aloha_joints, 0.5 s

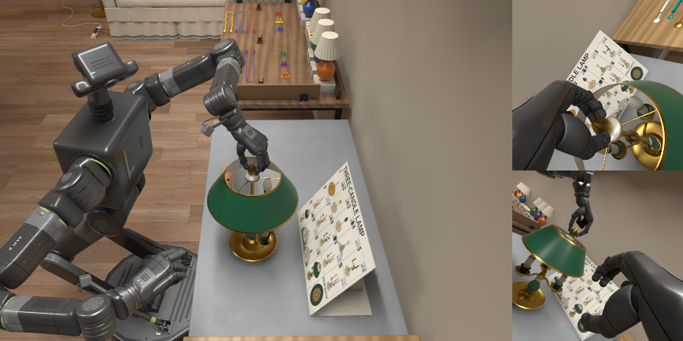R joints 119 112 -105 112 153 -61 -70, 332 -374 340, 35 54 -76, 41 64 65, 49, tips 15 15 124, 24 79 125, 6 78 125, -10 40 66, -22 39 60. L joints 117 22 -88 105 80 -80 69, 455 -20 374, -1 1 -100, -95 31 1, 20, tips 15 -30 124, 24 -65 125, 6 -65 125, -10 -40 63, -21 -40 57. Torso joints 259. Base. Camera 612 -891 1197, -12 72 -69, 99 16 0
[2.044, 0.379, -1.538, 1.838, 1.393, -1.398, 1.200, 0.21, 0.015, -0.030, 0.124, 0.024, -0.065, 0.125, 0.006, -0.065, 0.125, -0.010, -0.040, 0.063, -0.021, -0.040, 0.057, 2.073, 1.958, -1.834, 1.948, 2.674, -1.073, -1.221, 0.51, 0.015, 0.015, 0.124, 0.024, 0.079, 0.125, 0.006, 0.078, 0.125, -0.010, 0.040, 0.066, -0.022, 0.039, 0.060, 0.259, 0.000, 0.000, 0.000]

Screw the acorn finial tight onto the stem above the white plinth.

[1.814, 0.458, -1.326, 1.632, 1.821, -1.236, -0.094, 0.05, 0.016, -0.043, 0.120, 0.023, -0.058, 0.123, 0.006, -0.058, 0.123, -0.009, -0.040, 0.058, -0.020, -0.041, 0.054, 2.073, 1.958, -1.834, 1.946, 2.675, -1.076, -1.223, 0.51, 0.015, 0.015, 0.124, 0.024, 0.078, 0.125, 0.006, 0.078, 0.125, -0.010, 0.040, 0.066, -0.021, 0.039, 0.060, 0.259, 0.000, 0.000, 0.000]
